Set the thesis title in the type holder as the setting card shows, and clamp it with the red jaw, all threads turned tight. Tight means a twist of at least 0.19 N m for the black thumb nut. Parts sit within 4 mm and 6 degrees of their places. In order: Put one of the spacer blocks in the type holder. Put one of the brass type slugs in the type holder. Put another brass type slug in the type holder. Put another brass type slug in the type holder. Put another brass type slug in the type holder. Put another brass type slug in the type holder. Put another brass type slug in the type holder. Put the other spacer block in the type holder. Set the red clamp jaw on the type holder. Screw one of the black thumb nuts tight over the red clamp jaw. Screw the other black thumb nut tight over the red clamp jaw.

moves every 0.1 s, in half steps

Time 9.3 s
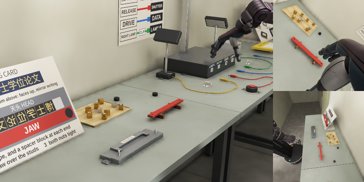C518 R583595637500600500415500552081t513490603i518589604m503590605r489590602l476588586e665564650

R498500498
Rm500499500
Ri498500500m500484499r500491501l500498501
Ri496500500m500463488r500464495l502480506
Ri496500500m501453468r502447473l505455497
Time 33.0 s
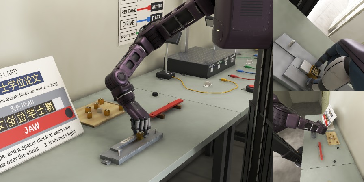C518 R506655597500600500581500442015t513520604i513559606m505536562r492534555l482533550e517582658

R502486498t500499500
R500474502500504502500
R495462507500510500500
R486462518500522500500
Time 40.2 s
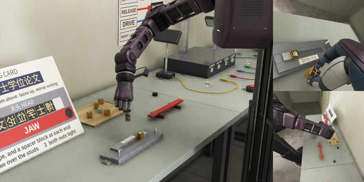C518 R496642606500600500507500400007t514524604i513550605m505538553r491536547l482535543e523569680

R527506458500424498500
R526506460500422500500
R526508462500424500500e464512436
R525510466500428500500e466510434
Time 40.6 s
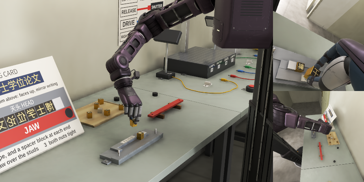C518 R500643599500600500553500415007t514524604i513550605m505538553r491536547l482535543e516572668

R520512471500440500500e471508439
R517514477500452500500
R512512482500466500500
R508512489502478500500
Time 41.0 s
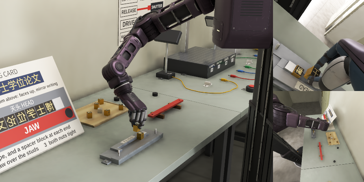C518 R503646594500600500579500439007t514524604i513550605m505538553r491536547l482535543e511574658

R507512493502488500500
R505508497502494500500
hold
R500500498
hold
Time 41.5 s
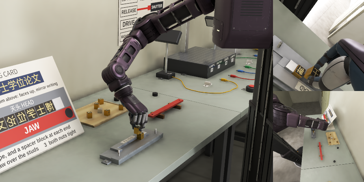C518 R504648593500600501583500444007t514524604i513550605m505538553r491536547l482535543e511575655

hold
R503504496498502502500i501490497r500501500
R503510495498504502500
R503516496
R500518498
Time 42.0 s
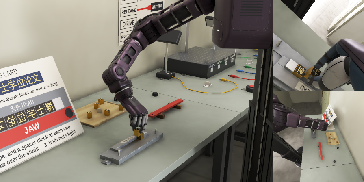C518 R504650593500600500582500442007t514525604i513551606m505538553r491536547l482535543e512576655

R500518498
R502514500
R502510502
hold
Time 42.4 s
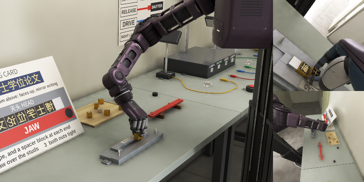C518 R504653593500600500582500442007t514525604i513551606m505538553r491536547l482535543e512578654

R500504502
R502506500
R502506498
R500506498t501508498i502491497
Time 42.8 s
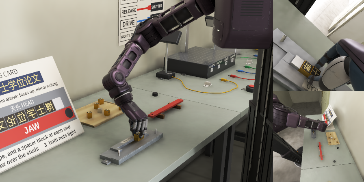C518 R504654594500600500582500442006t514525604i513551606m505538553r491536547l482535543e513578654

Rt500503499i500497499
Rt500499500i500501500
R502500498t500497500i499503500
Rt500495500i500505500
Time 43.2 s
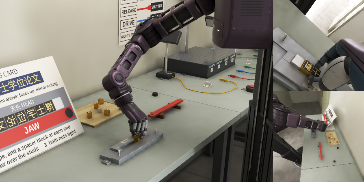C518 R504655594500600500582500442009t513524604i513553606m505538553r491536547l482535543e513579654

Rt500494500i500508499m500498503r500498502l500498502
Rt500498500i500505499m500498504r500499503l500499502
Ri500502500m500499507r500498506l501498504
Rt499501500l500499502
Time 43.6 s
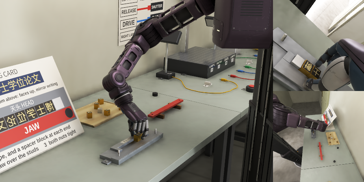C518 R504655594500600500582500442016t513519604i513559605m505536556r491535550l481534545e513579654

Rm500501505r500500503
Rm500500502r500500502l500500501
Rm500501502r500500502
Rl501500501
Rl501500501
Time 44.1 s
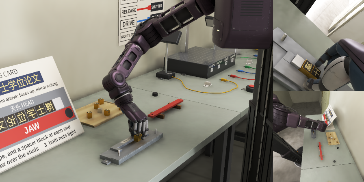C518 R504655594500600500582500442015t512520604i513559606m505536562r491534555l482533548e513579654

R500494498l500500501
R500486498l500500501
R502474502500498500500l500500502
R500462508500492500500
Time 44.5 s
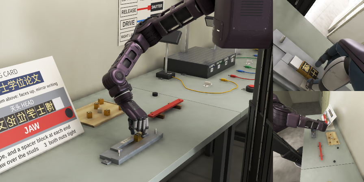C518 R504653594500600500582500442015t512520604i513559606m505537562r491534555l482533549e512577655

R497458524502480498500
R494464542505464497500e477460504
R490472561509450496500e468446496
R485478575511438496500e464438487
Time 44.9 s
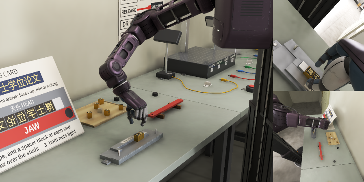C518 R503645602501600503593500463015t512520604i513559606m505537562r491534555l482533550e508570656

R485482585511430498500e465434483
R485486587513428498500e469434480
R487490587514428501500e472436476
R487492587514426503500e479444484
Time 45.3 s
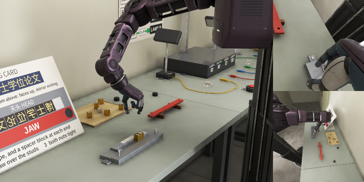C518 R500642620498599510599501511015t512520604i513559606m505537562r491534555l482533550e502557653

R486494589512426502500e490458500
R486496589511428504500e496468509
R488498589511428506500
R489500587511426508500
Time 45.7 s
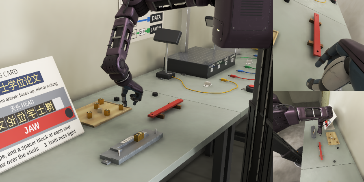C518 R497641636490599514585501553015t512520604i513559606m505537562r491534555l482533550e501549655

R488504589510426510500
R486506589508428510500
R488508589508428510500e527496567
R488510589506426511500e547514591
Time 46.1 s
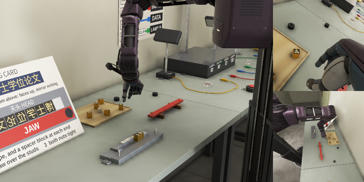C518 R493642657476596510542501591015t512520604i513559606m505537562r491534555l482533550e504546664

R491516584504432511500e558518597
R491518574502442511500e560518586
R493518554500454508500e554520566
R494520538501466506500e543518548
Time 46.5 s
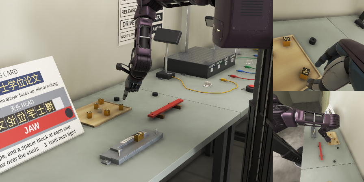C518 R491646672468595500502501600015t512520604i513559606m505537562r491534555l482533550e515549681

R497520524501478504500e529516528
R500516512501488504500
R499508504
hold
